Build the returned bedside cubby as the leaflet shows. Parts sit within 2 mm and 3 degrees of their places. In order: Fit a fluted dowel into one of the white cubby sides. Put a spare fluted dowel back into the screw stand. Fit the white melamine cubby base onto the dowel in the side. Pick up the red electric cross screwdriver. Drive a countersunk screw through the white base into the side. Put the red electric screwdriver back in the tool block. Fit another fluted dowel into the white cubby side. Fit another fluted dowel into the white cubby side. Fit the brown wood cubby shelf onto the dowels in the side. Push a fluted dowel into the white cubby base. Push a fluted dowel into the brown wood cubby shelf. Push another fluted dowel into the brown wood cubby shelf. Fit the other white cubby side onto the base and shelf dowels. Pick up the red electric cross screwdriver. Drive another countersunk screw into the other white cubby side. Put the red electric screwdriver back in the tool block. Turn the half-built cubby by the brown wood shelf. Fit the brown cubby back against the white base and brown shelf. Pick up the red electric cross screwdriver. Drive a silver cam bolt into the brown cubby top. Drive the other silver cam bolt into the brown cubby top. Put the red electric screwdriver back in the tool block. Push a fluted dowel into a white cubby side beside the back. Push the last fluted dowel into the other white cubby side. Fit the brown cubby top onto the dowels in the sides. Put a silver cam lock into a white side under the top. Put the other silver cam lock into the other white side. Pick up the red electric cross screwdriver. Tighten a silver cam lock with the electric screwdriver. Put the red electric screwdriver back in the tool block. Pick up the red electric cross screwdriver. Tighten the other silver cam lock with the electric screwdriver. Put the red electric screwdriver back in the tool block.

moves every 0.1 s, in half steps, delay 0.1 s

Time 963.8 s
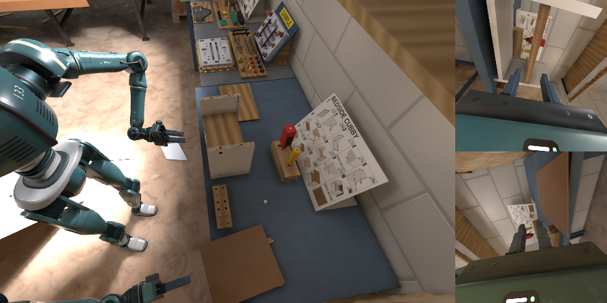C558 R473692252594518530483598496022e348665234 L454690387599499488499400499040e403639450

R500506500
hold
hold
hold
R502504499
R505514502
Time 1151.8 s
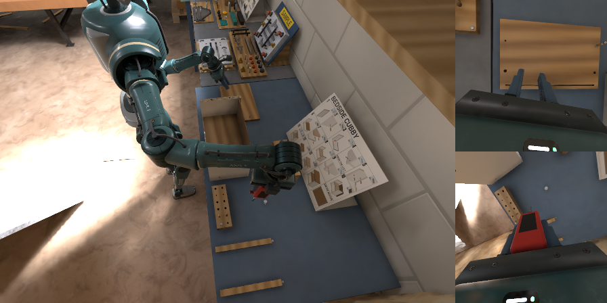C558 R523655307486599509598515490042e459609322 L504703488547588498497500400030e411685504

R425508426509500512500
R431512435506500510500
R440516446506500509500e483508496 Le498500501
R455520464505500507500
R473522481
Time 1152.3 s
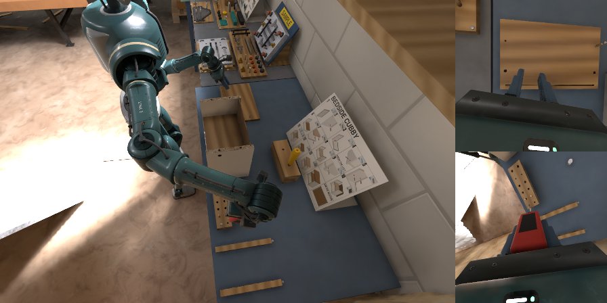C558 R508659293479597515597522491042e453610320 L504703488547588498497500400030e411685504

R484520493501500502500
R493512499501500502500
R498504501
R501500502
hold
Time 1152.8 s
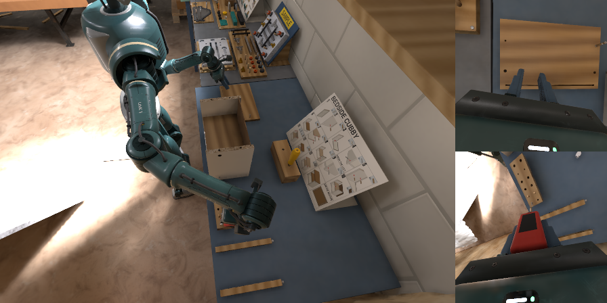C558 R506663292478596516597523492042e452610319 L504703488547588498497500400030e411685504

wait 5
R498496501
hold
hold
hold
R503500501
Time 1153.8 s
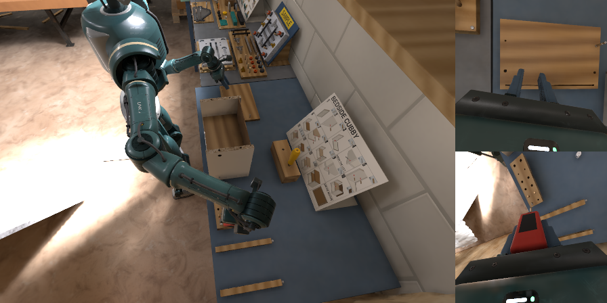C558 R506663292478596516597523491042e452610319 L504703488547588498497500400030e411685504

R502502499
R502506499
R502510499
R500516500
R497520503
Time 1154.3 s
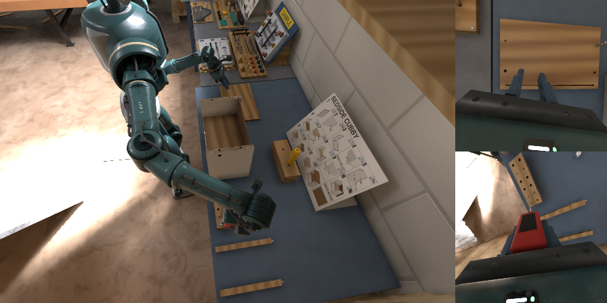C558 R507666292478596516597523492042e453610320 L504703488547588498497500400030e411685504

R495520504
R495516504
R497510503
hold
R500498500
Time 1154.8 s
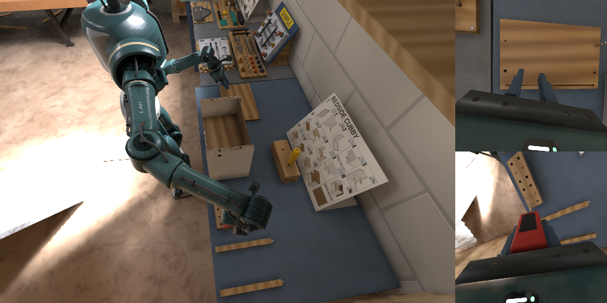C558 R506670293478596516597523491042e452610319 L504703488547588498497500400030e411685504

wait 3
R501500502
R499504503
R496508501
R496510501
R496508501
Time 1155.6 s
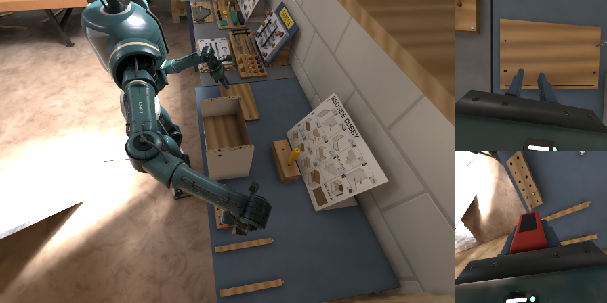C558 R506671293478596516597523491042e451610319 L504703488547588498497500400030e411685504

hold
hold
hold
hold
R500500500
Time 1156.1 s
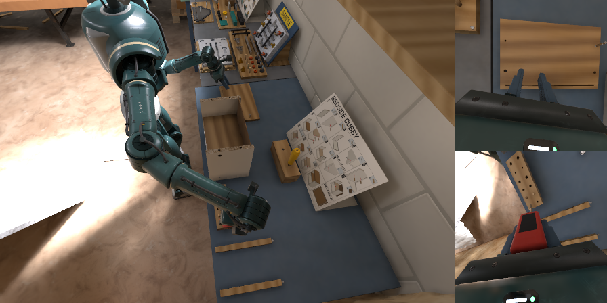C558 R505672293478596516597523492042e451610319 L504704488547588498497500400030e411685504

R502496499 L500500500
R503488497
R503478497
R504470499
R506468498
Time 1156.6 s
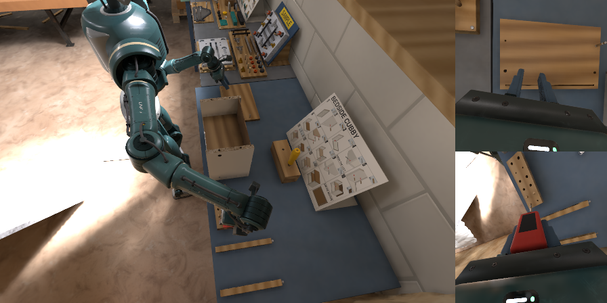C558 R506668292478596516597523491042e452610319 L504703488547588498497500400030e411685504

R504470499
R500476500
R500484500
hold
hold
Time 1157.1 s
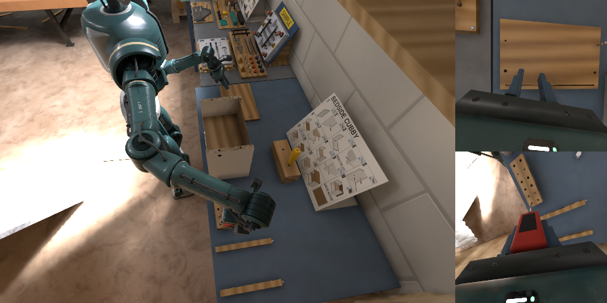C558 R507663292478596516597523491042e452610319 L504704488547588498497500400030e411685504

hold
R500496500
R500492500
R503482503
R507474508499500498500
R519468520497500497500
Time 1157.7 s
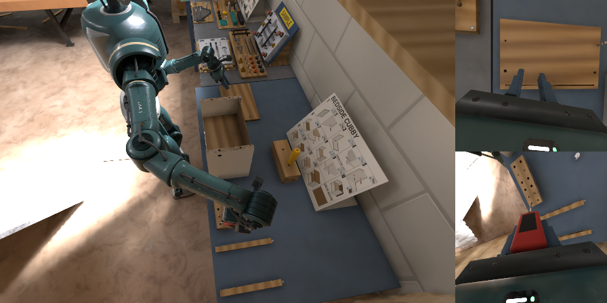C558 R507660293479596515597523491042e453609319 L504704488547588498497500400030e411685504

R534468532496498495500
R553472548494496491500
R569480559494496490500
R577484568491496488500
R581486573491496488500
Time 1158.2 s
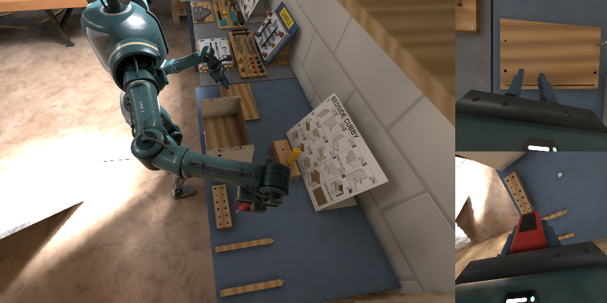C558 R524654308487599508599513493042e458609321 L504704488547588499497500400030e411685504

R583488574491496488500 L500500496500502500500
R583488573491496488500 L500502489499504498500
R579488574490496487500 L503502475499510496500
R572488577493496488500 L503502460499516496500e504498511
R557490583494496490500 L506502446500522494500e513496521
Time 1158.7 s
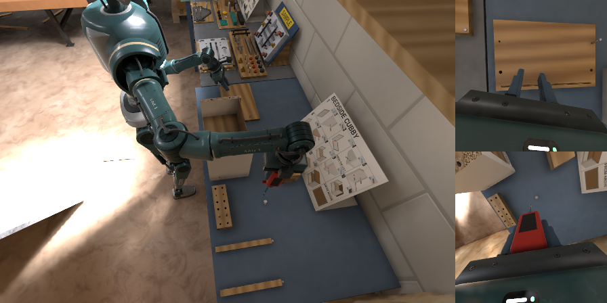C558 R543651327496600500600504496042e471609327 L504704483549587494490499401030e411685504

R538492590495498493500 L507504437499526492500e511498513
R517494597498498494500e520496513 L507504431497528493500
R502496603e513492512 L506502429497528493500
R491496607 L507502431497526493500
R488498610500500500500 L507504437498524494500
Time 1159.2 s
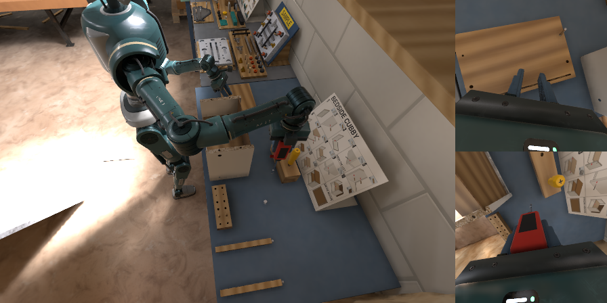C558 R547650356501600498600499497042e477608331 L507705462552583480464500407030e414684504

R486498611 L504502451498520494500
R486498611 L502500467499514496500
R486496611 L500500483499508498500
R487498608 L501500493
R487498608e539490538
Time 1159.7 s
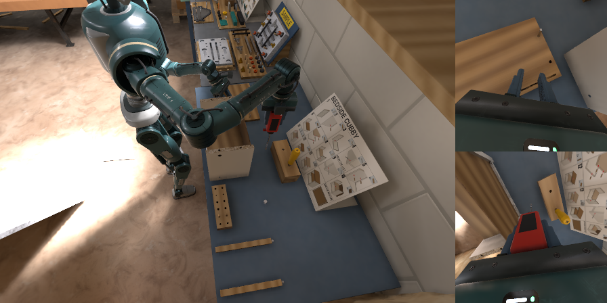C558 R544650383501600497600499497042e485608338 L507705456551582474455500411030e416684503

R485498609
R486496611
R487498608
R488498610
R486498611
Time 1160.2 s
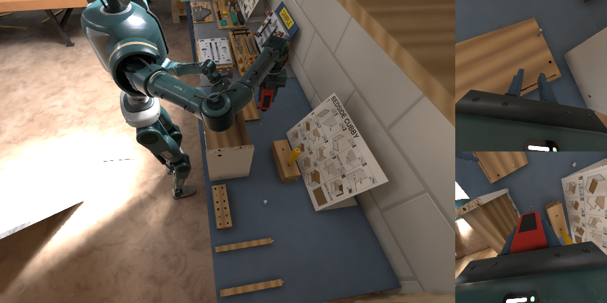C558 R539651416500600498600500497042e498607353 L507705456551582474455500410030e416684503

R486498611e540492572
R487498608e534488575
R487498608 Le498500501
R485500607499500498500
R483504608
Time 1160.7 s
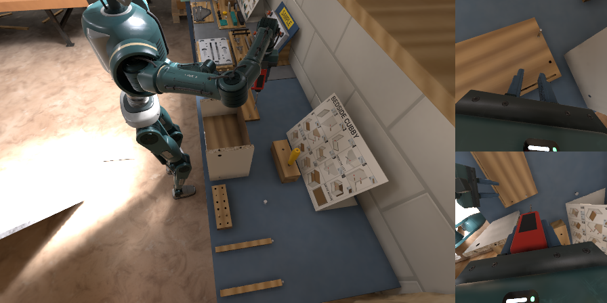C558 R535651446500600497600500497042e507604375 L507705456551582474455500410030e416684503

R482510606 L498502501
R483512608502500499500
R480512607
R480512607
R480510607
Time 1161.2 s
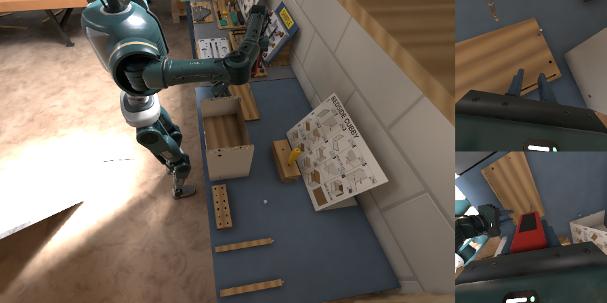C558 R530654472500600498600500497042e509606401 L507705456551582474455500410030e416684503

R480512607
R482512606e473496605
R484514601501500497500
R486514594
R487520576
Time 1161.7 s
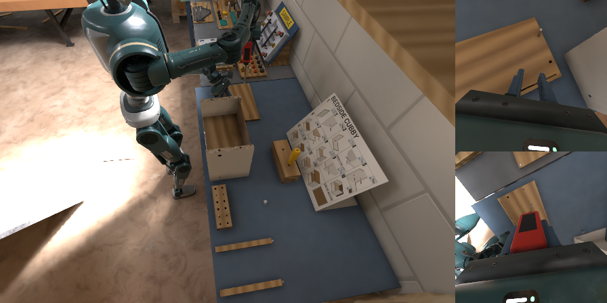C558 R524659502500600497600500497042e501607430 L507705456551582474455500410030e416684503

R492524555
R497524529
R499522513
R500514504
R501506502
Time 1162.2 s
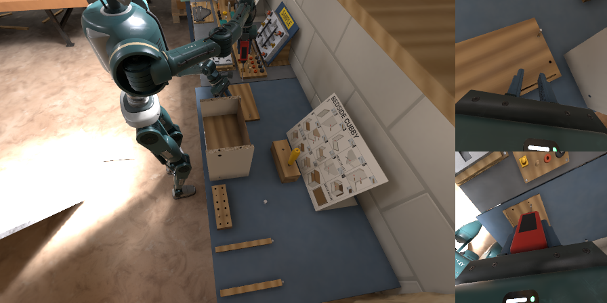C558 R523665508500600498600500497042e495611439 L507705456551582474455500410030e416684503

hold
hold
hold
R497500499 L500506500
R496502500 L500514500
R492508501 L499528498
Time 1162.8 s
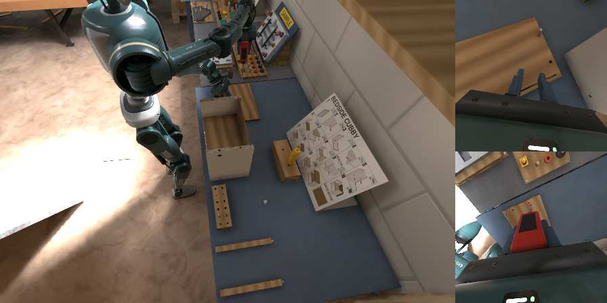C558 R522666508500600498600500497042e496611439 L508707456551582474455500410030e415684503

R490514502 L499540498
R492520501 L500542500e494498513
R494524500 L500538500e498498516
R496520501 L502530499
R498514501 L500522500
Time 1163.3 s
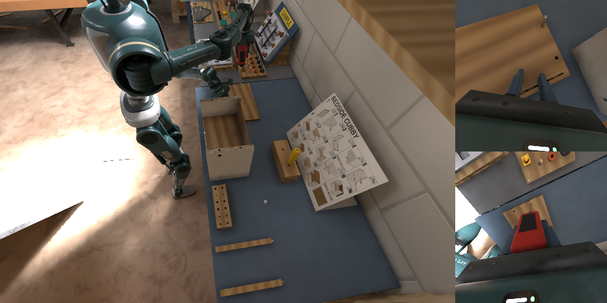C558 R521672509500600498600500497042e496614439 L508716456552581474455500411030e414684505

R500506500 L498514501
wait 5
R502498499
hold
hold
R502502499
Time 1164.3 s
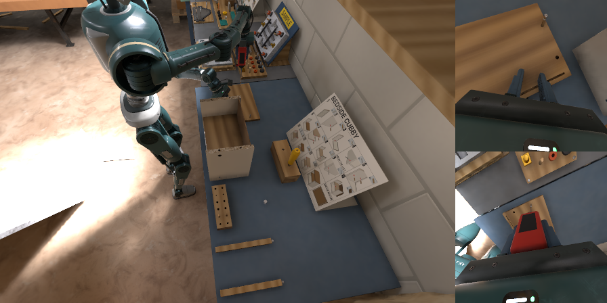C558 R521673509500600498600500497042e496614439 L508716456552581473455500411030e414684505

R502506499
R502508499
R502508499
R500506500
hold
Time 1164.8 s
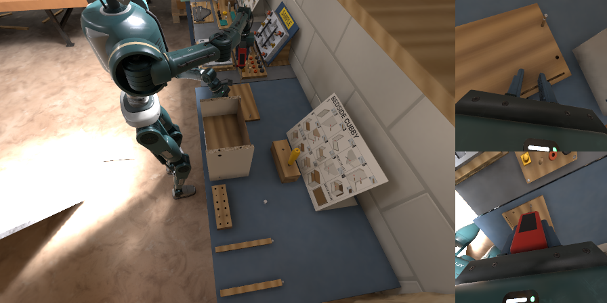C558 R521674509500600498600499497042e495615439 L508716456552581474455500411030e414684505

hold
hold
R502508499500500500500
R500508500500500500500
R500510500
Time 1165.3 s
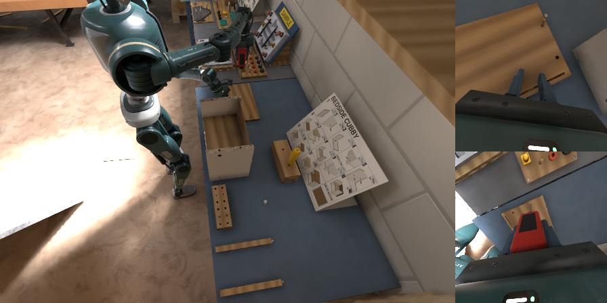C558 R521674508501600498600499497042e495615439 L508716456552581473455500411030e414684505

R502512499
R502514499
R502516499
R500518500
R500518500
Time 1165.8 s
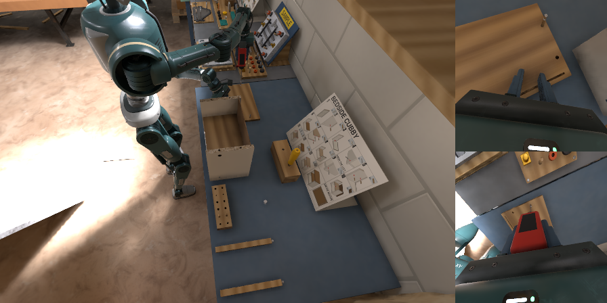C558 R521674508501600498600499498042e495615439 L508716456553581474455500411030e414684505

hold
R502518499
R502518499
hold
R502518499
